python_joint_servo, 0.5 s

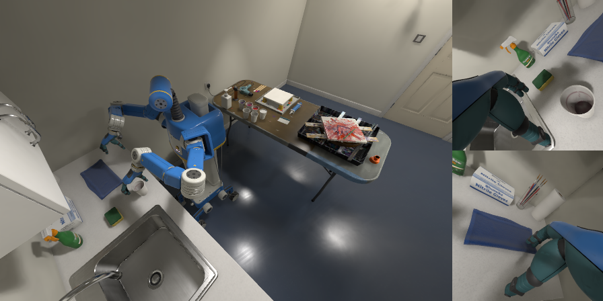R joints 63 72 -35 139 69 -111 92, 453 -213 349, 0 0 -100, 92 -38 0, 89, tips 15 -6 124, 21 98 127, 4 99 125. L joints 97 81 -73 140 76 -79 84, 454 144 351, 0 0 -100, -100 0 0, 90, tips 15 6 125, 21 -99 125, 4 -99 125. Torso joints 602. Base. Camera 381 823 1171, -42 -49 -76, -74 67 -2
right.servo_j([1.103, 1.256, -0.612, 2.424, 1.204, -1.940, 1.610])
right.gripper.move(0.089)
right.move_thumb(0.015, -0.006, 0.124)
right.move_index(0.021, 0.098, 0.127)
right.move_middle(0.004, 0.099, 0.125)
left.servo_j([1.689, 1.413, -1.282, 2.439, 1.323, -1.383, 1.463])
left.gripper.move(0.090)
left.move_thumb(0.015, 0.006, 0.125)
left.move_index(0.021, -0.099, 0.125)
left.move_middle(0.004, -0.099, 0.125)
torso.move(0.602)
base.move(0.000, 0.000, 0.000)

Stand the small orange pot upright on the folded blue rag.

right.servo_j([1.116, 1.243, -0.618, 2.428, 1.206, -1.955, 1.622])
right.move_thumb(0.015, -0.006, 0.125)
right.move_index(0.021, 0.101, 0.125)
right.move_middle(0.004, 0.100, 0.126)
left.servo_j([1.686, 1.430, -1.279, 2.448, 1.325, -1.376, 1.459])
left.move_thumb(0.015, 0.007, 0.124)
base.move(-0.031, 0.065, 0.169)
